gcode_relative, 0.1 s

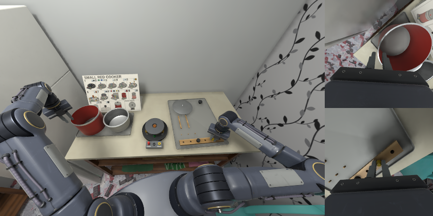R 294 -434 830, 0 0 -100, -71 -71 0, 15. L 578 437 966, -1 0 -100, 55 -83 0, 18. Base. Head -14 47. Camera 49 -20 1503, 66 -17 -74, -25 -97 0

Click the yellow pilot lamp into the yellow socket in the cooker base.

T1 G91 G1 X0.0 Y0.0 Z0.0 A0.0 B0.0 C0.0 S0.0
